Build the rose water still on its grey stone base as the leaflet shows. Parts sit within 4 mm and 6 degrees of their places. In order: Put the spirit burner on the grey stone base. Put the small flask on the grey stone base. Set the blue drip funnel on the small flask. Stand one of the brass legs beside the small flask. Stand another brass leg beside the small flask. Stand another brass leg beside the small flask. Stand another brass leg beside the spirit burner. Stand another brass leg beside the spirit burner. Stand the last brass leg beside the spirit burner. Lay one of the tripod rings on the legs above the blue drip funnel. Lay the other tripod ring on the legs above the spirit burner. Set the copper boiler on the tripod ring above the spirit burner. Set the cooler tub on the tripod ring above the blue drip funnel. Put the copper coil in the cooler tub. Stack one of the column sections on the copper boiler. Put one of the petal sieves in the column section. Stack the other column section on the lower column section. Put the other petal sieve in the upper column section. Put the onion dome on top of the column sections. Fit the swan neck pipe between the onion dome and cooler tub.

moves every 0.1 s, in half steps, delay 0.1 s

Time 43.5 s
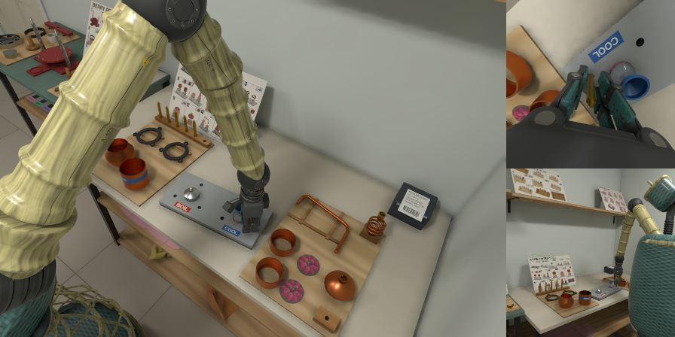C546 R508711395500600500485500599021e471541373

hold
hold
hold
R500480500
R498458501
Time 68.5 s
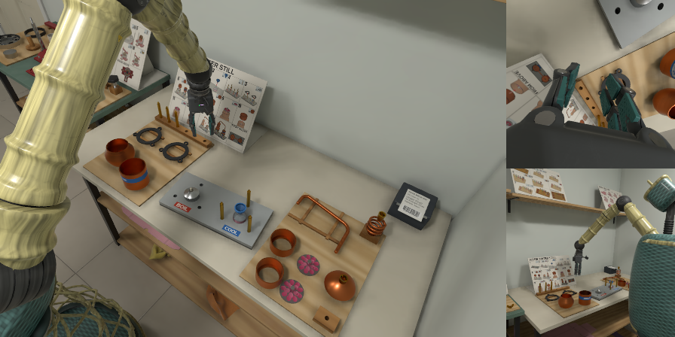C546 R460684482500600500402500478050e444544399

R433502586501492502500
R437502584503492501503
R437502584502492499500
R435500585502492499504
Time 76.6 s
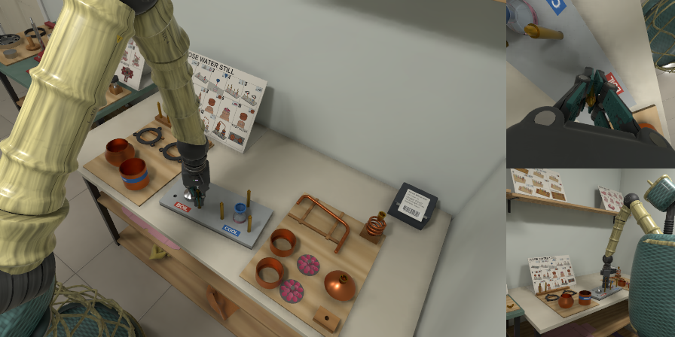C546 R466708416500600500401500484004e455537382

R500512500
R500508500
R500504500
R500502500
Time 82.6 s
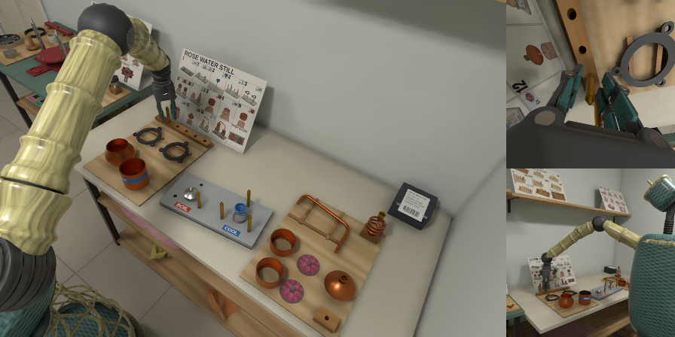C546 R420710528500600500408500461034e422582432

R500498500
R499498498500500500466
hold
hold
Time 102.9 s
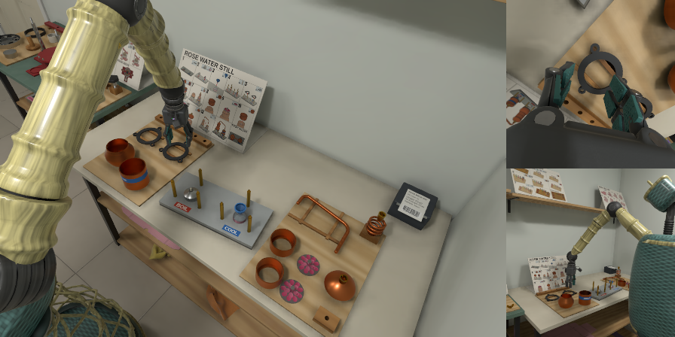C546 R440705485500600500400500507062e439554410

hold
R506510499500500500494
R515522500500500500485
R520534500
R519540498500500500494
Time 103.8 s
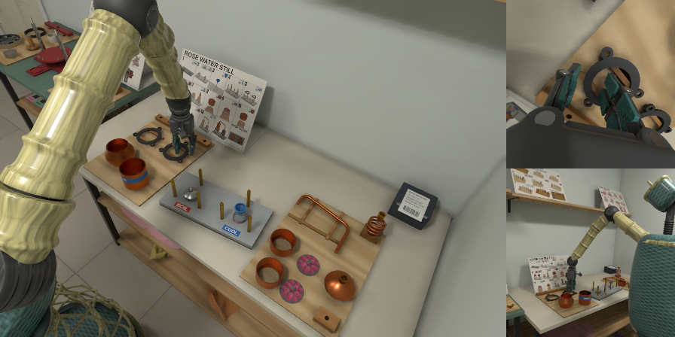C546 R444717485500600500400500507044e442562415

R499506498
R499502498
hold
R500500500500500500470
hold
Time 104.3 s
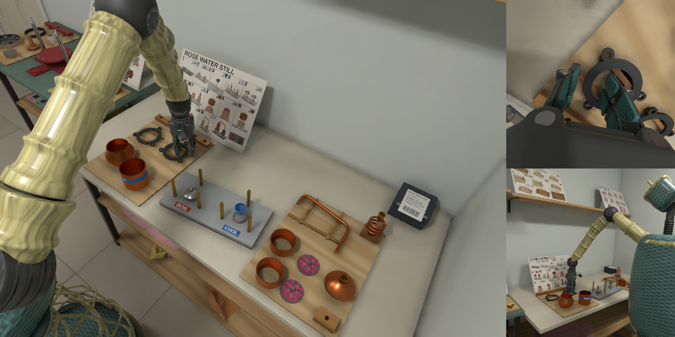C546 R444718484500600500400500507044e442563415

hold
hold
hold
hold
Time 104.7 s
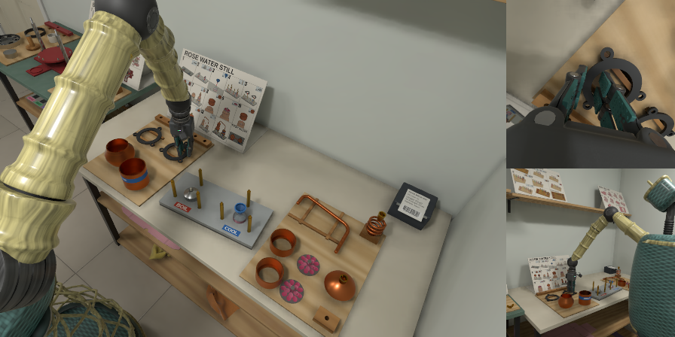C546 R444718484500600500400500507024e442563415

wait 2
R500480500
R502458499
R506428493
R511410484
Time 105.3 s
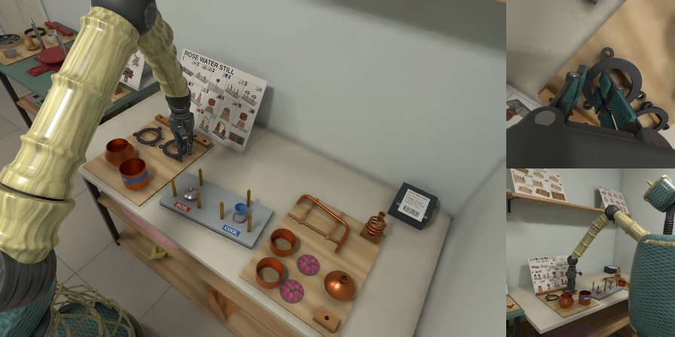C546 R445707483501600500400501507024e442557411

R524406470500498500500
R539416455500496500500
R554436439501496502500
R564456426498496501500
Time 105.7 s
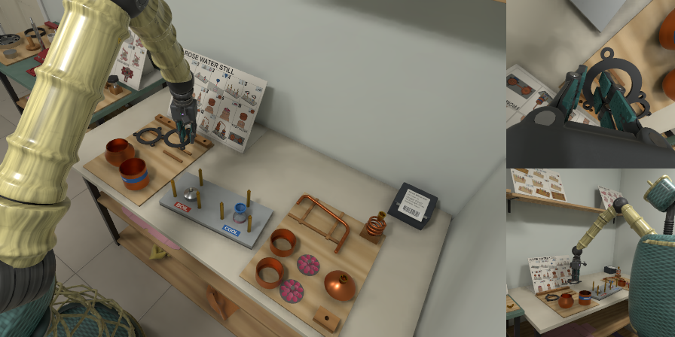C546 R453691474500600501400500505024e447543396

R571474419498496501500
R571486419498496501500e556478434
R573492418500496500500e556482434
R571494419500496500500e548484435
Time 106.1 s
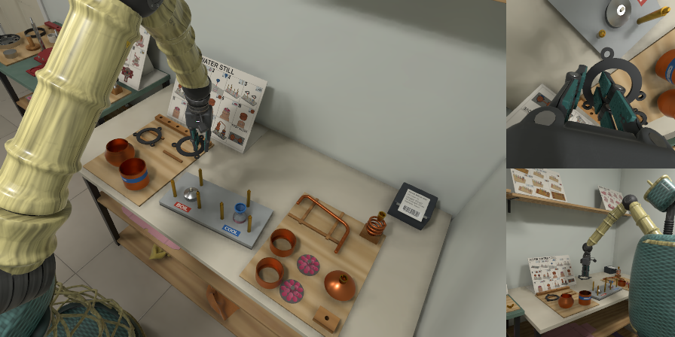C546 R469687456500600501400500502024e458537380

R571492417498496501500e547488434
R571492417497496499500e545488432
R571492419499496498500
R571494419500496500500
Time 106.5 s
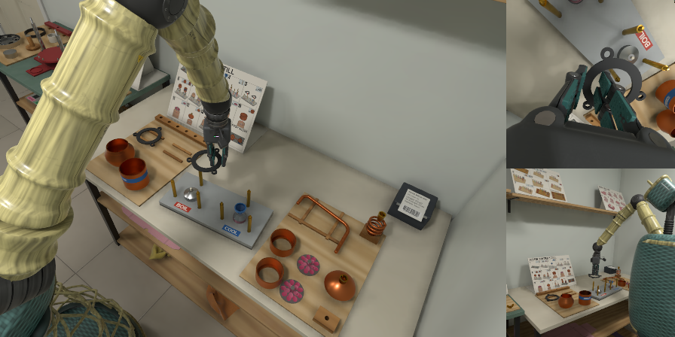C546 R484686438500600501400500498024e468535365

R571492417500496500500
R571492417499496498500
R567492423497496499500
R559496431
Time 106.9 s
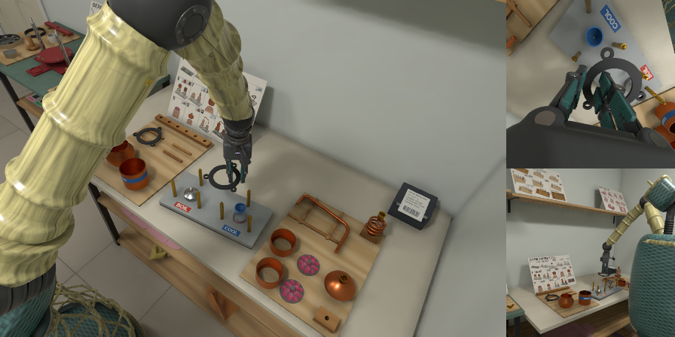C546 R501685418500600501400500495024e477534348

R547508447500498500500
R532522464500498500500
R516524482
R507520495
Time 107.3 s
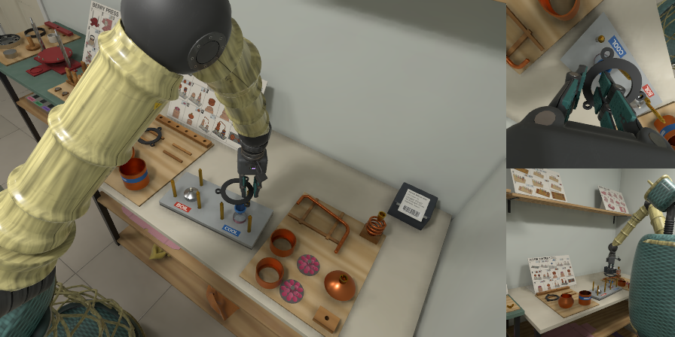C546 R508689411499600501400499494024e482536342

R500508500
hold
hold
hold
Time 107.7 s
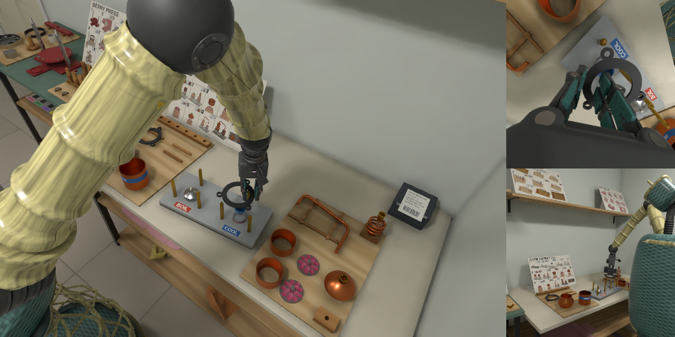C546 R508690411500600500400500494024e482537344

R498500501
hold
hold
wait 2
R501500497
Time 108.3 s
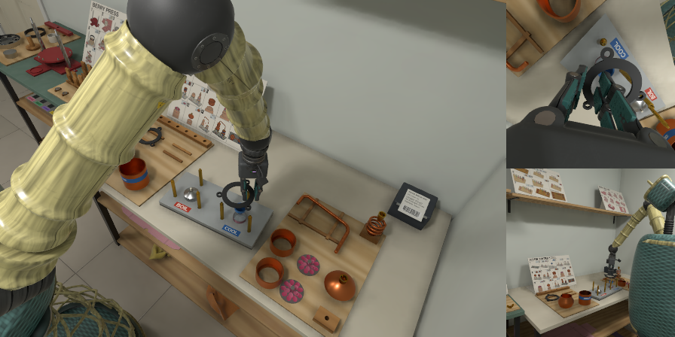C546 R508690411500600500400500494024e482537344

R504504494
R505506491
R504508489
R504508489
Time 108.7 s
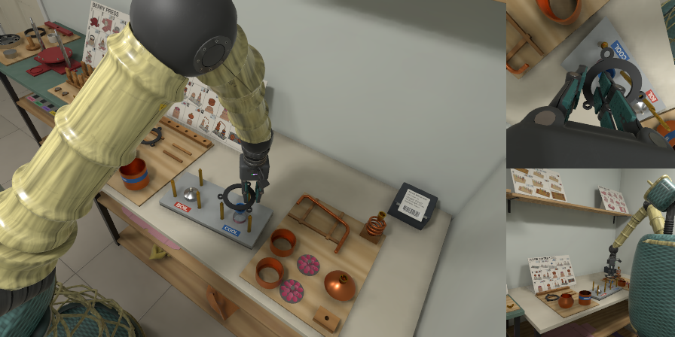C546 R509692409500600501400500494024e483537343

R505508491
R504508494
R502506495
R501506497
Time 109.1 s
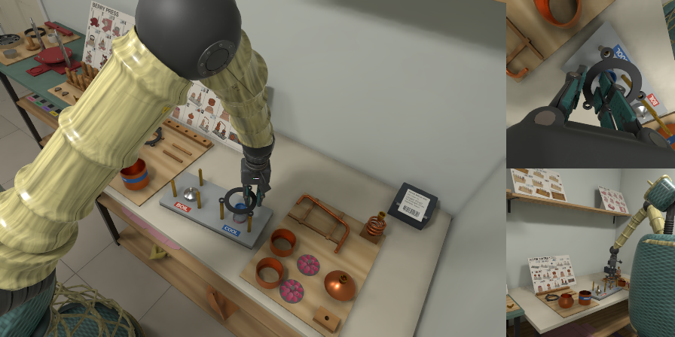C546 R510694407500600500400500494024e484538343

R500510500e508508503
R498514501e508510508
R498516501e506510508
Re504506505
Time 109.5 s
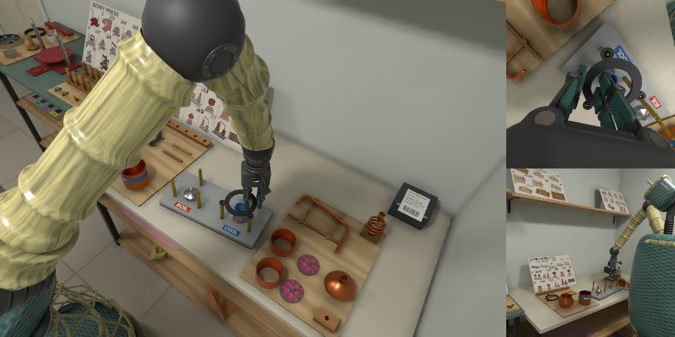C546 R510697408500600500400500494024e485540345

hold
R499500498
hold
hold
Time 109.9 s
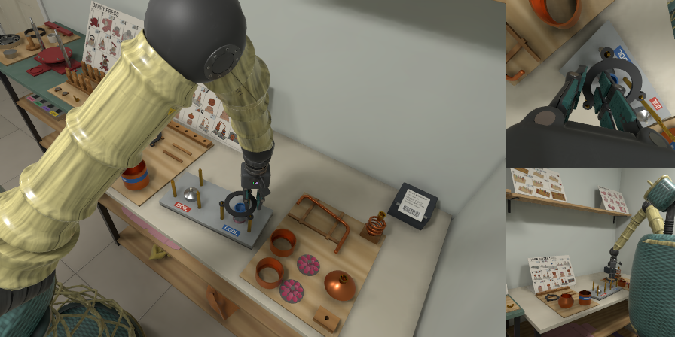C546 R510697407500600500400500494024e486540345

R498500501500500500514
hold
hold
hold
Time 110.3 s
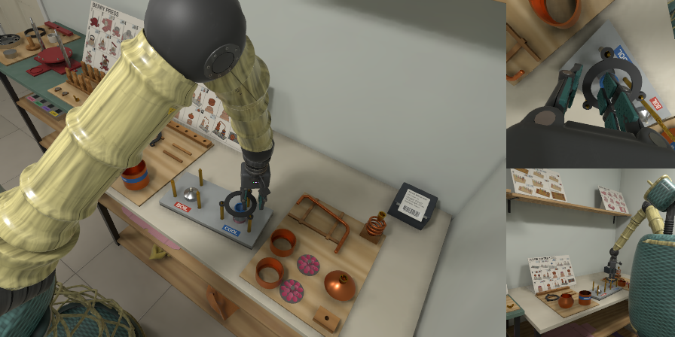C546 R510697407500600500400500494038e486540346

hold
hold
R500480500
R497458503
R481440517
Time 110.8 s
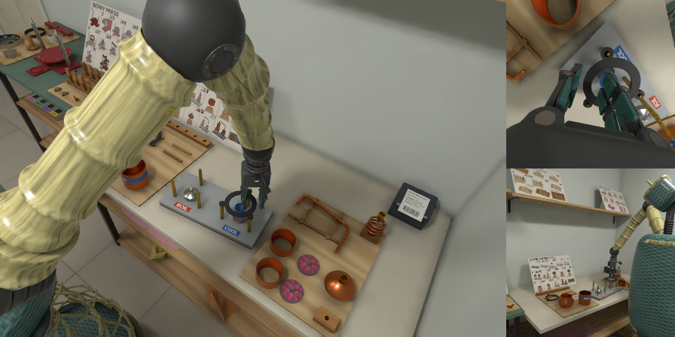C546 R510693408500600500400500494038e484538343

R462434534500500500503
R443458555500502500500
R428488571500504500500e462490558
R423510577498504501500e465500574
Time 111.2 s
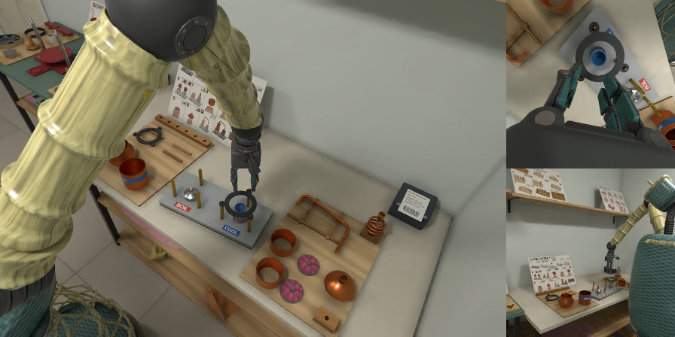C546 R498684419500600501400500495041e475533348

R423512577500502500504e464504577
R420512576500502500500
R421512574501504502500
R422514576
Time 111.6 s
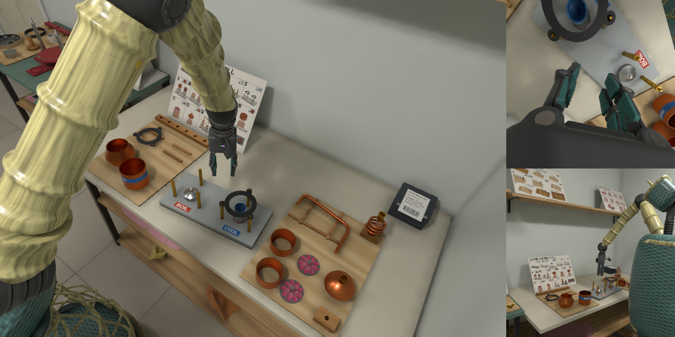C546 R481687436500600500400500498045e466534366

R422514576501502502504
R422512576500504500500
R420512576
R422512576503502501500
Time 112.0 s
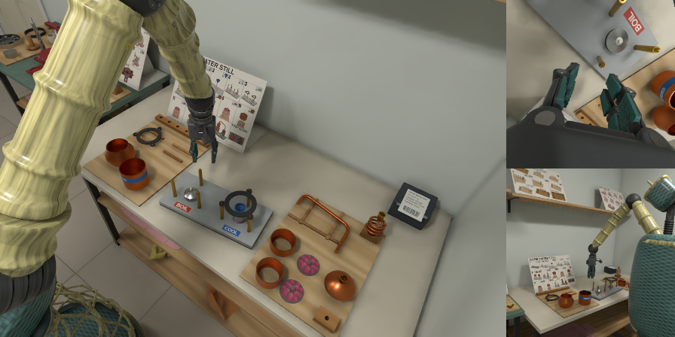C546 R464690453501600499400501500049e455537382

R424512575503504501504
R424512575e458522558
R422512576501502502500
R421512574501504502500
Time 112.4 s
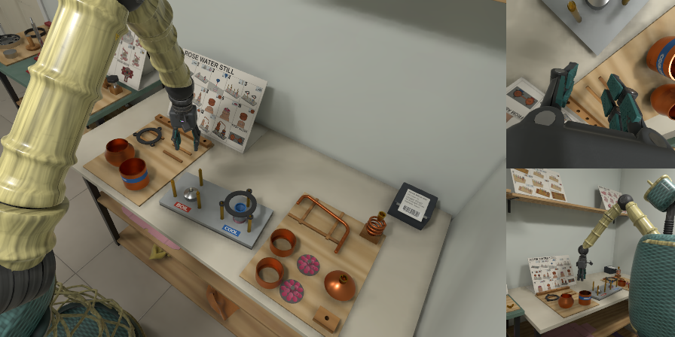C546 R447693469500600500400500502053e445541395

R422514576502504499504
R422512576502502499500
R421512574501502502500
R424512575501504502500
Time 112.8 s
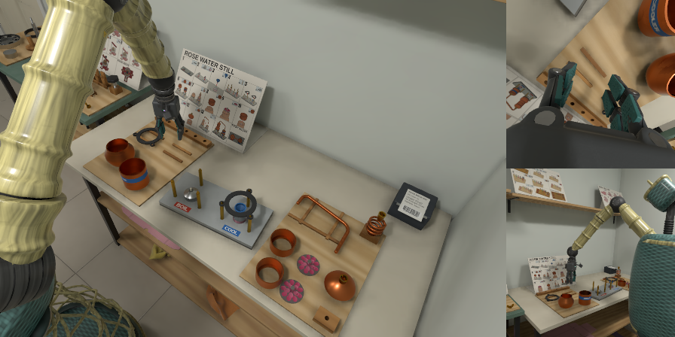C546 R427696488500600499400500505057e432548407

R425514574500504500504
R426512571
R431514563503502501500
R451522548503502501500
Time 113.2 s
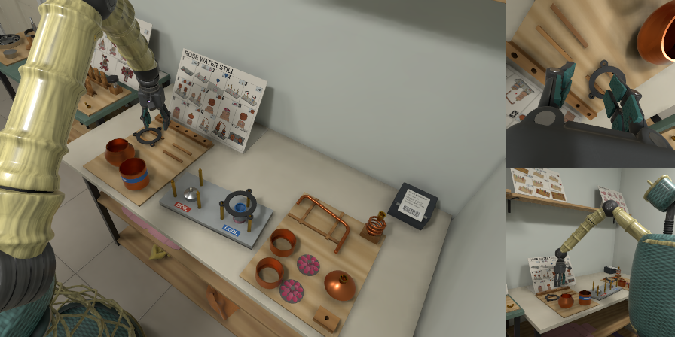C546 R412699503500600500400500507061e421557417

R470530531
R485528515
R495522504
R500510500
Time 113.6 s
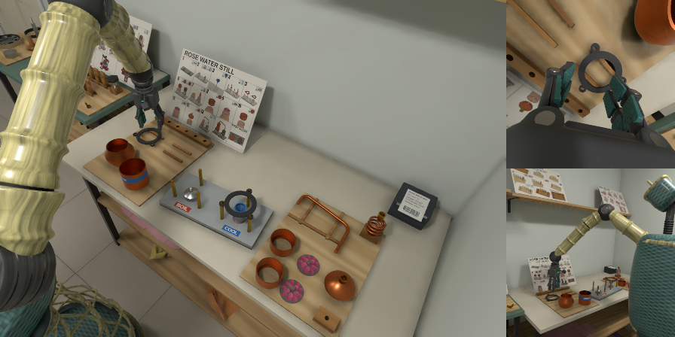C546 R409704506500600500400500508061e418562422

hold
hold
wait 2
R508512499500500500495
R514524498500500500487
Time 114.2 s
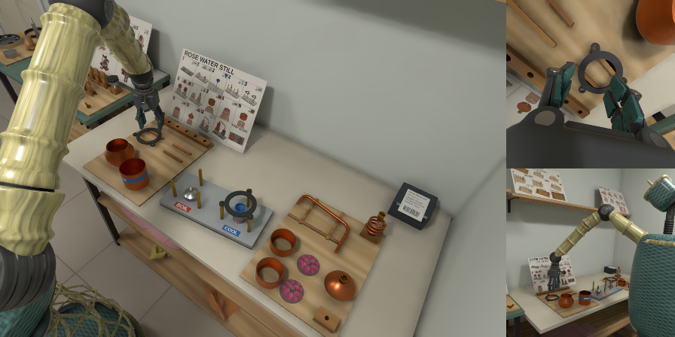C546 R409705506500600500400500507061e418563422

R517536499
R517540499500500500495
R510540498
R504534498
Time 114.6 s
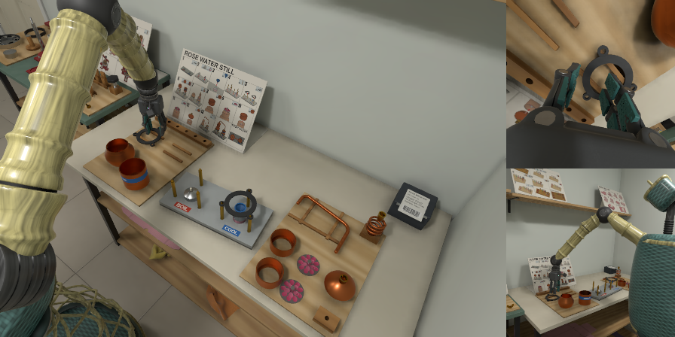C546 R413714506500600500400500507044e420568425

R500524500e503516507
R499516498e504510505
Re501504502
R500500500
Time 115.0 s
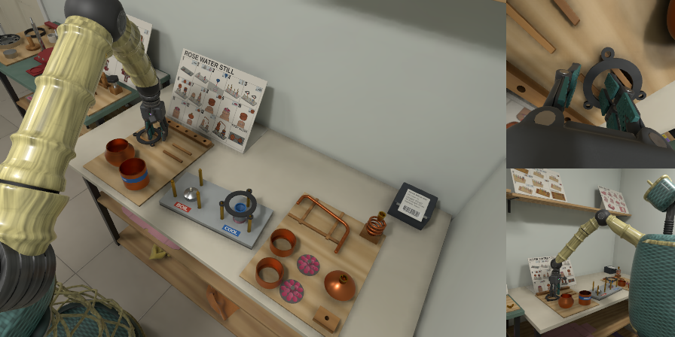C546 R413718506500600500400500508044e421571427

R498500501500500500469
hold
hold
hold
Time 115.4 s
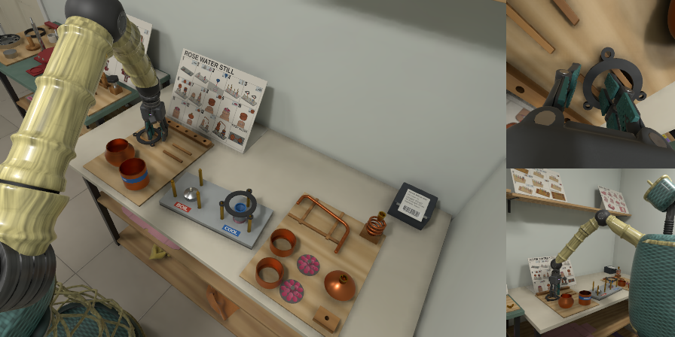C546 R413718506500600500400500507044e421571427

hold
hold
hold
hold
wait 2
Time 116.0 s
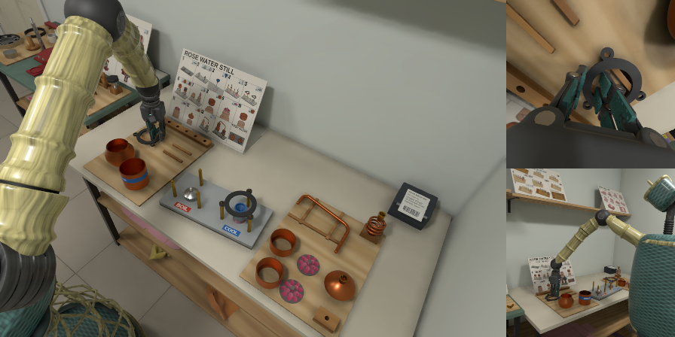C546 R413718506500600500400500507024e421571427

R500484500
R502462499
R504432494
R509414485
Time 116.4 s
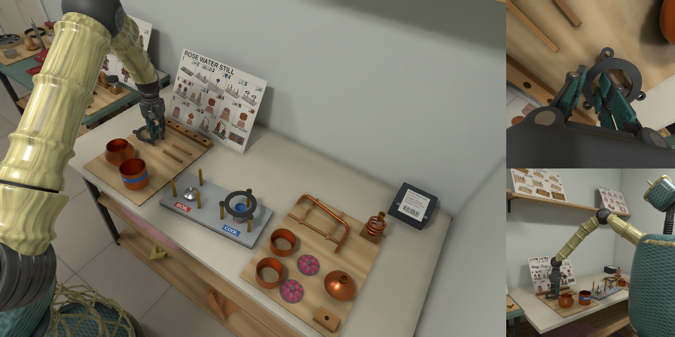C546 R413710505500600500400500507024e421565423

R518408472500498500500
R532416458
R544432441500496500500
R553450427
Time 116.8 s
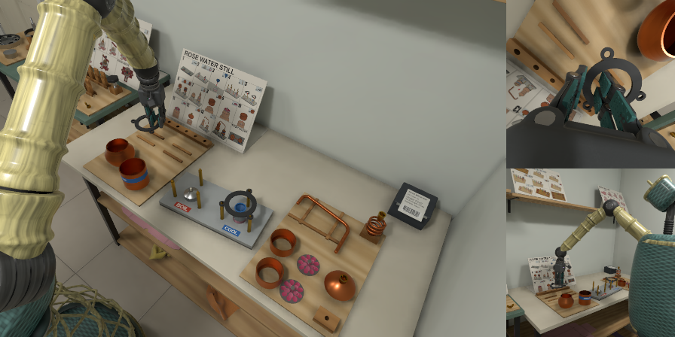C546 R420692496501600501400501505024e425550411

R557470421498496501500e551454443
R560484417498496501500
R561492414498496501500
R559492415498496501500
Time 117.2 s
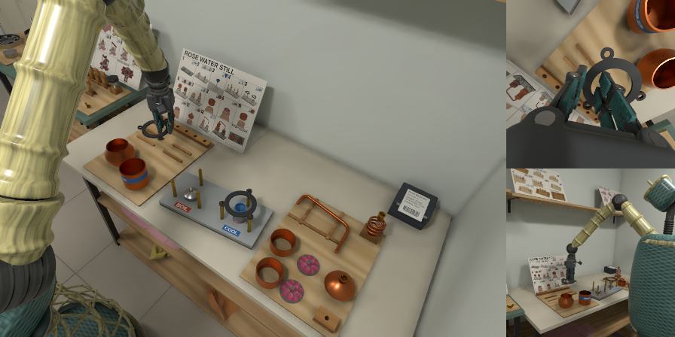C546 R434688475500600501400500502024e435540398

R561492414500496500500
R561492414499496498500
R561492414497496499500
R559492415498496501500
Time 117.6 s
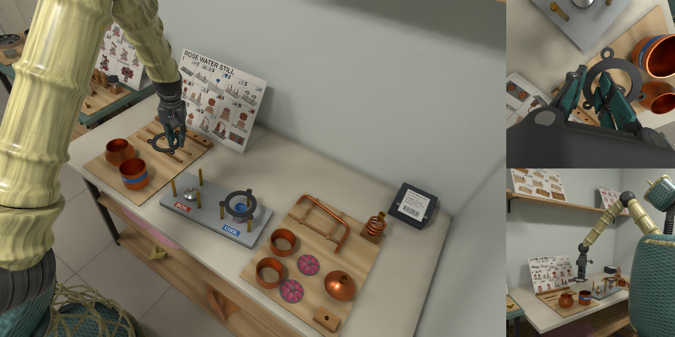C546 R446686459500600501400500499024e444534386

R561492414500496500500
R560492417500496500500
R556492423497496499500
R550496430497496499500
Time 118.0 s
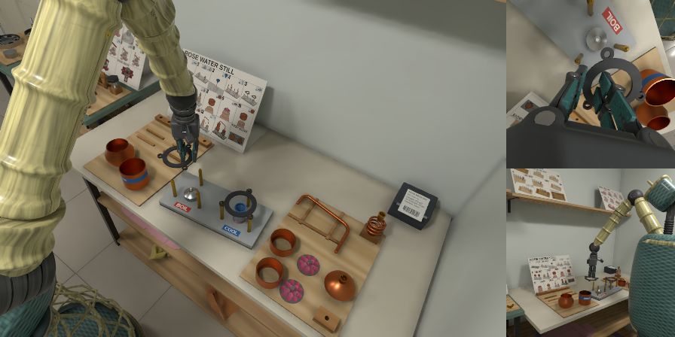C546 R459685441500600501400500496024e453529372

R536510447
R524522465500498500500
R512526484
R503518497e508510509
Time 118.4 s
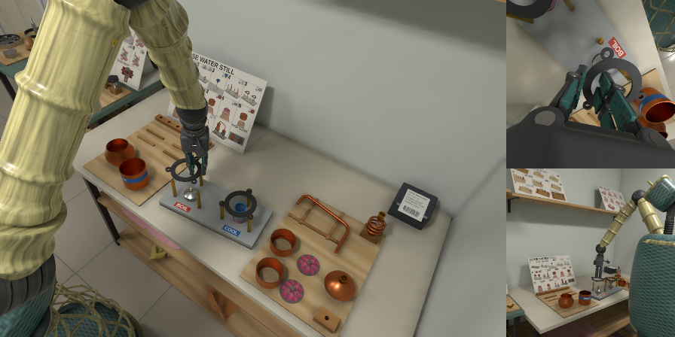C546 R465690432500600500400500494024e458530369

R500508500e503506507
Re501502502
hold
hold
hold
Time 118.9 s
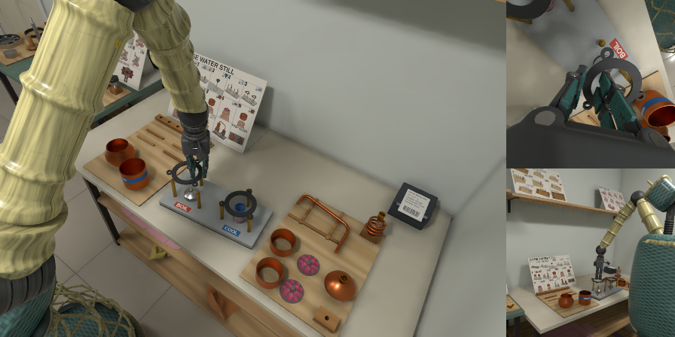C546 R465690432500600500400500494024e458531370

R501502497
R504504494
R505508491
R507508490
R505508491
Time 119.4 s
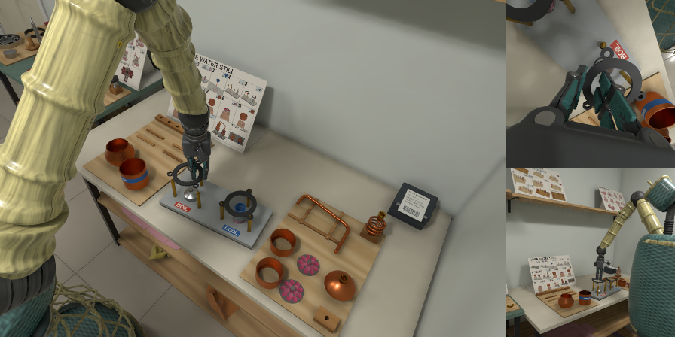C546 R466692431500600501400500494024e459531370

R503508492
R502508495
R503506497
R501506497
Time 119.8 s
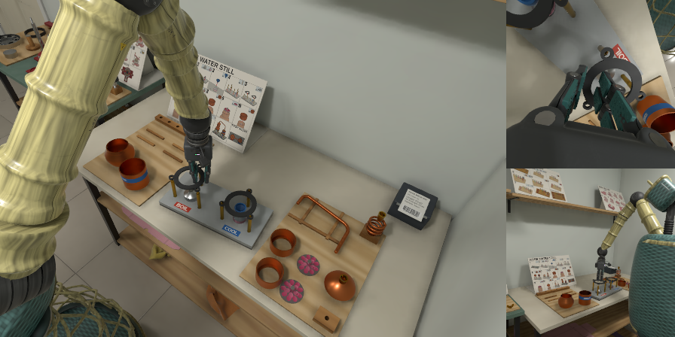C546 R467694429500600501400500494024e460532371

R499510498
R499514498
R500516500
R498510501
